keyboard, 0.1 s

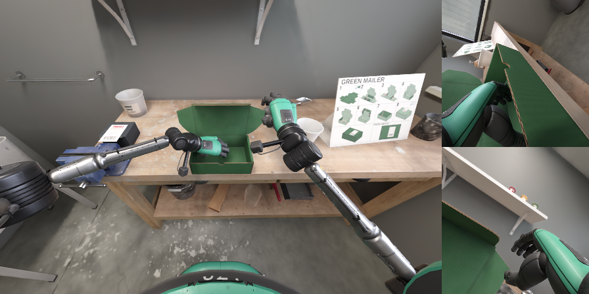R 152 276 442, -11 54 84, 0 -84 54, 39, tips 15 19 124, 21 73 126, 4 73 126, -12 74 122, -27 78 109. L -32 485 425, 1 87 49, -100 3 -2, 77, tips 15 -1 124, 21 -93 125, 4 -92 125, -13 -92 122, -28 -94 107. Base. Head 0 43. Camera 503, 0 71 70, 100 0 0

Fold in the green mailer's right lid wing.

R> d7 f1 s1 k4 q1 j2 x7 thumb 1 6 -1 index 0 -3 -1 middle 0 -1 -1 L> x14
